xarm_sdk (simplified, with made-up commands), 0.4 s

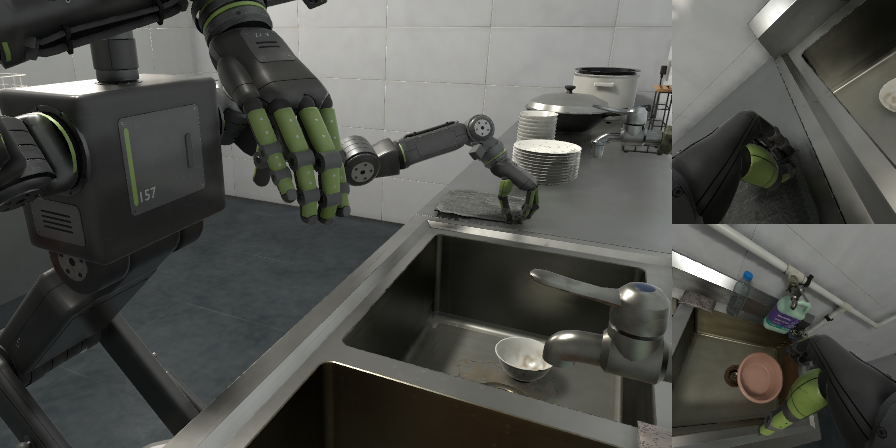R 460 -208 1109, 0 0 -100, 91 -42 0, 96, tips 15 -12 123, 21 106 124, 4 106 125, -13 107 122, -28 104 102. L 539 639 817, 2 1 -100, -100 -7 -2, 10, tips 14 -32 125, 21 -56 126, 4 -58 126, -13 -58 122, -28 -61 110. Camera 702 -600 1248, -43 83 -35, 89 45 -1
right.set_servo_cartesian([459.8, -207.9, 1108.7, 179.9, -0.2, 64.9])
right.set_gripper_position(850)
right.move_thumb(14.9, -12.0, 123.1)
right.move_index(21.1, 105.6, 124.2)
right.move_middle(4.0, 106.3, 125.3)
right.move_ring(-12.5, 106.7, 121.6)
right.move_little(-28.1, 104.4, 102.2)
left.set_servo_cartesian([539.4, 638.6, 816.6, -178.6, 0.4, -86.1])
left.set_gripper_position(88)
left.move_thumb(13.8, -32.3, 124.5)
left.move_index(21.1, -56.4, 126.1)
left.move_middle(3.6, -58.1, 125.7)
left.move_ring(-12.6, -57.8, 122.0)
left.move_little(-27.9, -60.6, 109.5)

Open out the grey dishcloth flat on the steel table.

right.set_servo_cartesian([460.1, -207.6, 1108.7, 179.9, -0.2, 64.9])
left.set_servo_cartesian([533.3, 637.7, 813.0, -178.6, 0.3, -86.1])
left.set_gripper_position(2)
left.move_thumb(14.7, -40.5, 124.5)
left.move_index(21.1, -46.5, 124.4)
left.move_middle(3.6, -48.4, 125.4)
left.move_ring(-12.6, -48.4, 122.0)
left.move_little(-27.5, -51.0, 109.6)
